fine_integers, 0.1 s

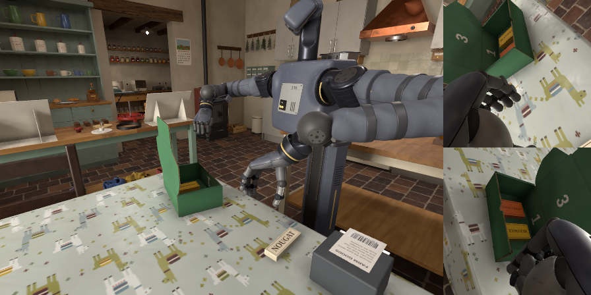R 400 -192 166, 0 0 -100, 54 84 0, 0, tips 21 44 80, 18 47 124, 6 43 75, -10 40 66, -22 39 60. L 404 285 132, 20 6 -98, -30 95 0, 63, tips 15 -8 124, 21 -86 125, 4 -86 126, -13 -87 122, -27 -88 109. Base. Camera 699 728 433, -35 -88 -30, -93 38 -1
40037,-19184,16570,8751,30155,38,0,2142,4364,8047,1772,4731,12442,584,4322,7451,-991,4020,6615,-2218,3857,6005,40411,28482,13193,-4526,28978,470,6279,1541,-806,12426,2067,-8598,12513,439,-8571,12564,-1266,-8653,12180,-2724,-8819,10922,0,0,0

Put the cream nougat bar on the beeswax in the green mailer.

40058,-19201,16563,8748,30147,30,0,2139,4373,8051,1738,4767,12415,666,4362,7472,-992,4015,6629,-2167,3847,6086,37478,31874,11283,-5268,28834,673,6230,1530,-886,12426,2070,-8580,12513,443,-8553,12562,-1269,-8635,12179,-2739,-8876,10945,-1,0,1
